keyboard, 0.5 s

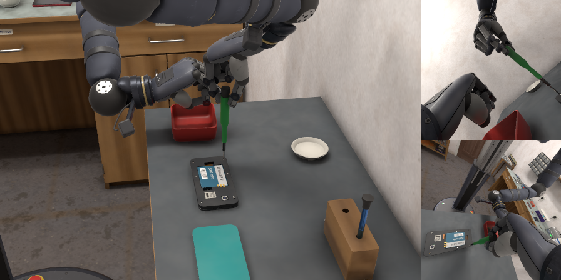R 25 469 831, 1 100 4, -88 -1 48, 1, tips 14 36 124, 16 61 125, 7 45 63, -10 43 56, -22 42 51. L 20 528 947, 85 49 20, -51 86 5, 0, tips 21 -44 81, 17 -48 124, 6 -44 74, -10 -40 66, -23 -38 60. Base. Camera 1489, 0 56 83, 100 1 0

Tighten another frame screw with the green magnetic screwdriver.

R> s1 e25 x1
